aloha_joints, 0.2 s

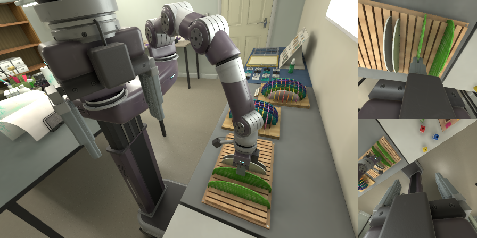R joints 36 -9 21 114 0 55 -10, 290 -353 476, 0 0 -100, -43 -90 0, 94. L joints -35 73 18 60 0 29 31, 449 -78 83, 0 0 -100, -6 -100 0, 2. Torso joints 949. Base. Camera 451 -490 613, -39 72 -58, 91 39 -13
[-0.603, 1.282, 0.317, 1.043, -0.007, 0.497, 0.547, 0.02, 0.620, -0.160, 0.359, 1.984, 0.001, 0.962, -0.180, 1.00, 0.949, 0.000, 0.000, 0.000]

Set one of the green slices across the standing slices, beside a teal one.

[-0.602, 1.282, 0.317, 1.043, -0.008, 0.498, 0.546, 0.00, 0.619, -0.160, 0.359, 1.985, 0.001, 0.962, -0.179, 1.00, 0.949, 0.000, 0.000, 0.000]
